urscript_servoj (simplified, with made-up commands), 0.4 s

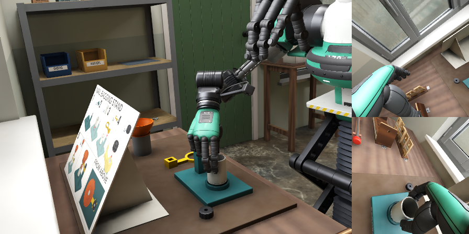R joints 41 37 -42 112 49 -71 5, 485 -64 87, -1 2 -100, 71 71 1, 41, tips 15 16 124, 24 73 125, 6 70 125, -10 43 56, -22 42 51. L joints 107 52 -66 114 75 -97 57, 492 160 383, 0 0 -100, -100 0 0, 96, tips 15 12 123, 21 -106 124, 4 -106 125, -13 -107 122, -28 -104 102. Torso joints 231. Camera 899 564 445, -43 -85 -29, -88 47 -8
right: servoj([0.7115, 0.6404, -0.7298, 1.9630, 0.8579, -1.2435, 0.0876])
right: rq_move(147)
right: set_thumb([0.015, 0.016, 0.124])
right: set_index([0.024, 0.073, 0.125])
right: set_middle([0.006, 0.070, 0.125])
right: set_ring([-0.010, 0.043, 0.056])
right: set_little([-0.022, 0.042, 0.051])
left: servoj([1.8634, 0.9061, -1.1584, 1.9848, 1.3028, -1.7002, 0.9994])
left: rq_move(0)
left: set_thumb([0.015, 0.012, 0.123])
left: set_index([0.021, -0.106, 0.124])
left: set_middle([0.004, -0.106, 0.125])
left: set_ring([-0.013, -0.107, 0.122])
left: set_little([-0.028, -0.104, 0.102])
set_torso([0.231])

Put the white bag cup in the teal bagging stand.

right: servoj([0.6996, 0.6393, -0.7368, 1.9514, 0.8470, -1.2242, 0.0808])
right: rq_move(186)
right: set_thumb([0.016, 0.031, 0.122])
right: set_index([0.023, 0.065, 0.124])
right: set_middle([0.006, 0.065, 0.123])
right: set_ring([-0.010, 0.044, 0.055])
right: set_little([-0.021, 0.041, 0.052])
